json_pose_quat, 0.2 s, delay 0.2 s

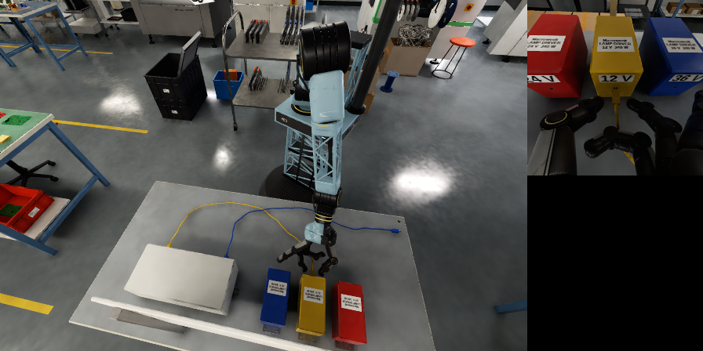R 650 420 858, 69 30 -66, 41 -91 0, 38, tips 0 -31 176, 30 126 156, 0 30 178, -30 -25 119. Base. Camera 946 438 1712, -48 -40 -78, -62 78 -2
{"arm": {"position": [0.650, 0.420, 0.858], "rotation": [0.085, -0.891, -0.189, -0.404], "gripper": 0.038, "thumb": [0.000, -0.031, 0.176], "index": [0.030, 0.126, 0.156], "middle": [0.000, 0.030, 0.178], "ring": [-0.030, -0.025, 0.119]}, "base": [0.000, 0.000, 0.000]}

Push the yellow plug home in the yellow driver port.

{"arm": {"position": [0.640, 0.414, 0.853], "rotation": [0.100, -0.884, -0.213, -0.403], "thumb": [0.000, -0.030, 0.175], "middle": [0.000, 0.031, 0.178]}}
